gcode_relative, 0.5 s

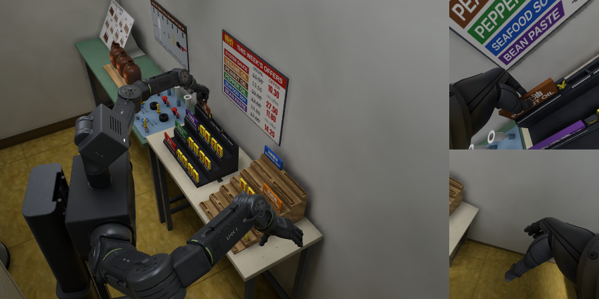R 528 -226 406, 0 0 -100, 100 0 0, 81, tips 13 -10 103, 18 89 104, 3 90 105, -11 90 102, -24 88 86. L 452 721 215, 6 -6 -100, -93 -35 -3, 0, tips 13 -28 105, 14 -45 106, 5 -37 58, -9 -35 52, -18 -34 47. Base. Camera 251 -849 1344, 14 73 -67, 98 -19 0

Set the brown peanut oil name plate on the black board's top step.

T2 G91 G1 X-1.3 Y2.9 Z-8.1 A-2.2 B-0.5 C0.0 S0.0
